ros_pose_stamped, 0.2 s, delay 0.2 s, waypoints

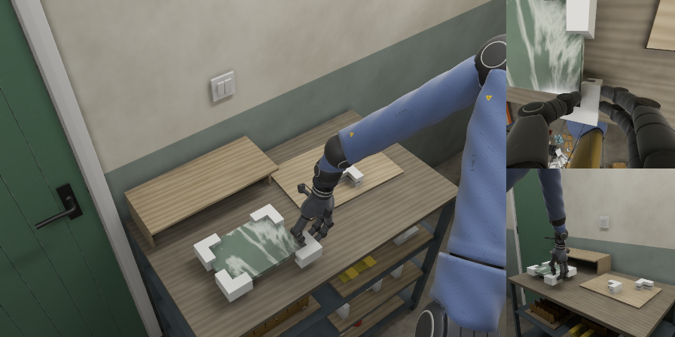R 396 -663 89, 16 16 -97, -68 -69 -22, 30, tips 0 -27 176, 15 25 178, -15 25 178. Base. Camera 339 259 1305, 16 -69 -71, -98 -19 -4
pose: {position: {x: 0.3961, y: -0.6627, z: 0.0890}, orientation: {x: -0.919, y: 0.377, z: -0.044, w: 0.104}}
gripper: {position: 0.0299}
thumb: {thumb_x: 0.0000, thumb_y: -0.0270, thumb_z: 0.1762}
index: {index_x: 0.0152, index_y: 0.0253, index_z: 0.1781}
middle: {middle_x: -0.0152, middle_y: 0.0253, middle_z: 0.1781}
base: {forward: 0.0000, left: 0.0000, turn_left: 0.000}

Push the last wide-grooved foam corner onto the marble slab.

pose: {position: {x: 0.4047, y: -0.6638, z: 0.0876}, orientation: {x: -0.917, y: 0.383, z: -0.045, w: 0.101}}
gripper: {position: 0.0154}
thumb: {thumb_x: 0.0000, thumb_y: -0.0172, thumb_z: 0.1730}
index: {index_x: 0.0152, index_y: 0.0174, index_z: 0.1755}
middle: {middle_x: -0.0152, middle_y: 0.0173, middle_z: 0.1754}
